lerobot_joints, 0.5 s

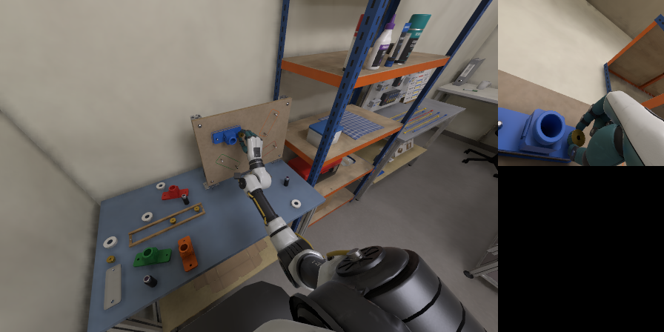R joints 18 12 85 36 25 -8, 639 -337 1145, 100 -1 0, -1 -31 95, 10, tips 15 29 124, 16 65 126, 7 44 74, -10 41 65, -21 40 59. Torso joints 434. Base. Head -30 42. Camera 65 -46 1544, 64 -37 -67, -50 -87 0
{"j1.pos": 17.9, "j2.pos": 11.6, "j3.pos": 85.3, "j4.pos": 36.0, "j5.pos": 24.8, "j6.pos": -7.9, "grip.pos": 11, "thumb_x.pos": 14.6, "thumb_y.pos": 29.1, "thumb_z.pos": 124.5, "index_x.pos": 15.7, "index_y.pos": 65.2, "index_z.pos": 125.9, "middle_x.pos": 6.5, "middle_y.pos": 43.7, "middle_z.pos": 73.8, "ring_x.pos": -9.5, "ring_y.pos": 40.8, "ring_z.pos": 65.3, "little_x.pos": -21.3, "little_y.pos": 39.9, "little_z.pos": 59.4, "t1.pos": 434.3, "forward.pos": 0.0, "left.pos": 0.0, "turn_left.pos": 0.0, "pan.pos": -29.9, "tilt.pos": 41.9}

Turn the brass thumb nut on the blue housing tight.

{"j1.pos": 17.9, "j2.pos": 11.6, "j3.pos": 85.3, "j4.pos": 36.1, "j5.pos": 24.8, "j6.pos": -7.9, "grip.pos": 10, "thumb_x.pos": 0.0, "thumb_y.pos": 30.5, "thumb_z.pos": 124.5, "index_x.pos": 30.9, "index_y.pos": 63.6, "index_z.pos": 125.9, "middle_x.pos": 6.5, "middle_y.pos": 43.7, "middle_z.pos": 73.0, "ring_x.pos": -9.5, "ring_y.pos": 40.8, "ring_z.pos": 64.9, "little_x.pos": -21.1, "little_y.pos": 39.9, "little_z.pos": 59.5, "t1.pos": 434.3, "forward.pos": 0.0, "left.pos": 0.0, "turn_left.pos": 0.0, "pan.pos": -29.8, "tilt.pos": 41.9}
